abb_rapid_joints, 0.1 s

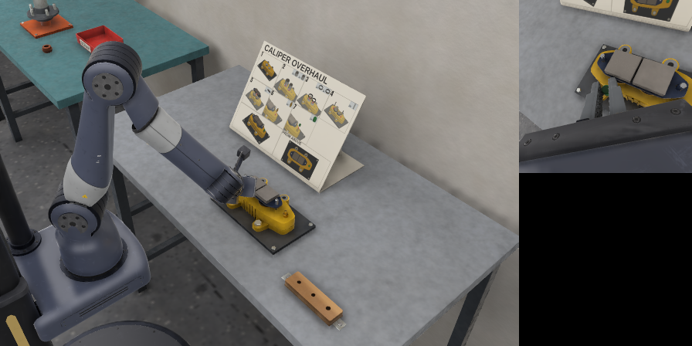R joints 39 26 113 65 54 53, 440 -99 104, 56 49 -67, 66 -75 0, 12. Torso joints 495. Base. Camera -194 -954 1043, 49 59 -64, 77 -63 0
MoveAbsJ [39.1,26.3,113.4,65.0,53.7,52.5], vmax, fine, tool0;
g_MoveTo 12.2;
Set_torso [494.8];
Set_base [0.0,0.0,0.0];

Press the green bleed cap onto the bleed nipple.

MoveAbsJ [41.2,26.0,110.7,66.7,50.7,58.5], vmax, fine, tool0;
g_MoveTo 0.0;
Set_base [-0.1,0.0,0.0];
